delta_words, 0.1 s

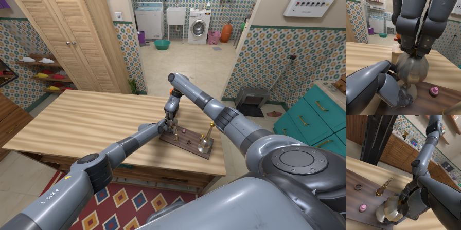R -2 589 499, -1 100 0, -59 -1 -81, 10, tips 17 33 123, 25 60 125, 6 59 124, -14 43 56. L -11 710 495, 69 73 0, 8 -7 -99, 25, tips 19 -18 123, 26 -75 125, 6 -44 70, -13 -41 62. Base. Camera 738, 0 75 66, 100 0 0

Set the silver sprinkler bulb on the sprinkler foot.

R down 5 away 3 tipaway 0 close 10t501515495i499492497m500492496r500500500 L left 1 down 13 near 3 tipnear 1 tipleft 1 close 15t498491499i499507499m500500500r500500501
